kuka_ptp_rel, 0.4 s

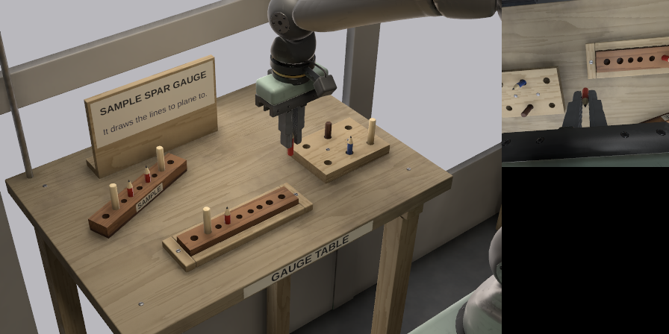R joints -9 5 9 110 -1 65 18, 435 123 106, 0 0 -100, 0 100 0, 9. Torso joints 401. Camera -380 784 850, 65 -46 -61, -59 -81 -1

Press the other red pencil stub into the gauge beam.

PTP_REL {A1 -7.41, A2 2.59, A3 5.20, A4 0.14, A5 -1.24, A6 -2.57, A7 13.13}
GRIP(0.0)
